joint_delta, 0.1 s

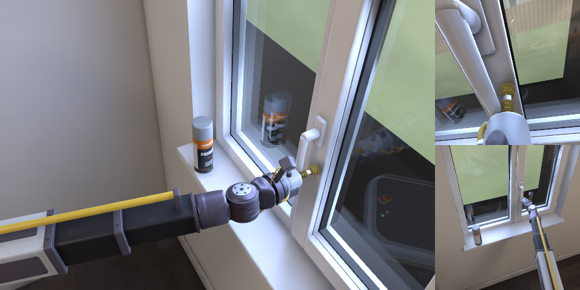R joints 61 94 106 122 80 -18 -80, 532 -753 341, 72 -69 1, -69 -72 0, 40. Torso joints 674. Camera -150 -732 1010, 70 22 -68, 29 -96 0

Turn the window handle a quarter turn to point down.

R510503494494466501536500
